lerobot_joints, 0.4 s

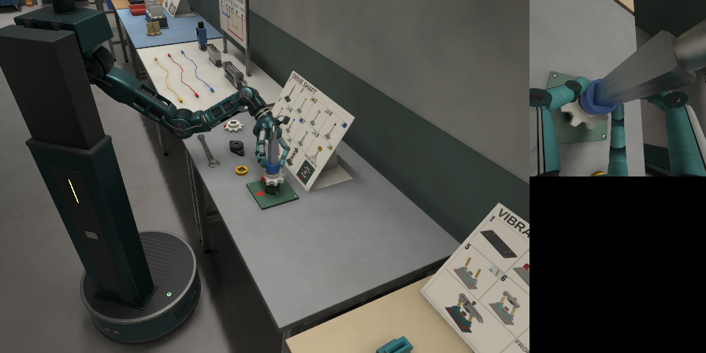R joints 75 45 78 -35 -76 142, 47 -601 132, -80 -20 -56, -35 92 17, 43, tips 0 -50 152, 24 14 153, -10 6 154. Torso joints 586. Base. Camera -900 -856 839, 76 21 -62, 27 -96 1
{"j1.pos": 75.4, "j2.pos": 44.8, "j3.pos": 77.7, "j4.pos": -35.5, "j5.pos": -76.3, "j6.pos": 141.6, "grip.pos": 29, "thumb_x.pos": 0.0, "thumb_y.pos": -50.0, "thumb_z.pos": 151.8, "index_x.pos": 23.8, "index_y.pos": 13.8, "index_z.pos": 152.6, "middle_x.pos": -10.4, "middle_y.pos": 6.0, "middle_z.pos": 154.5, "t1.pos": 585.9, "forward.pos": 0.0, "left.pos": 0.0, "turn_left.pos": 0.0}

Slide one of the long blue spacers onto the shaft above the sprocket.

{"j1.pos": 75.4, "j2.pos": 44.3, "j3.pos": 77.4, "j4.pos": -35.5, "j5.pos": -75.5, "j6.pos": 142.2, "grip.pos": 19, "thumb_x.pos": 0.0, "thumb_y.pos": -36.4, "thumb_z.pos": 150.3, "index_x.pos": 24.0, "index_y.pos": 13.9, "index_z.pos": 152.6, "middle_x.pos": -0.5, "middle_y.pos": 0.5, "middle_z.pos": 149.3, "t1.pos": 585.9, "forward.pos": 0.3, "left.pos": 0.0, "turn_left.pos": 0.0}
